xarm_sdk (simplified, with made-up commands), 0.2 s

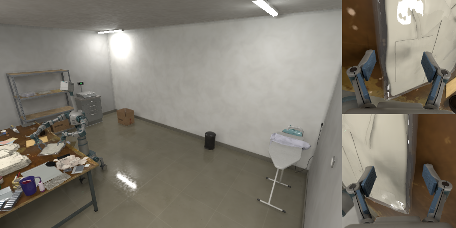R 572 -56 814, -28 31 -91, 61 -67 -42, 81. L 414 119 818, 29 -31 -91, 61 -68 42, 79. Base. Camera 1592 2808 2205, -80 -49 -34, -52 86 0
right.set_servo_cartesian([571.8, -55.8, 813.7, -155.2, -0.4, 42.2])
right.set_gripper_position(715)
left.set_servo_cartesian([414.2, 119.3, 817.8, 155.1, -0.5, 42.2])
left.set_gripper_position(702)
base.move(0.0, 0.0, 0.0)

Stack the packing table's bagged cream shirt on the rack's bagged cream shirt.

right.set_servo_cartesian([571.0, -55.2, 808.1, -155.1, 0.1, 42.7])
left.set_servo_cartesian([413.9, 120.5, 812.2, 154.5, -0.8, 42.2])
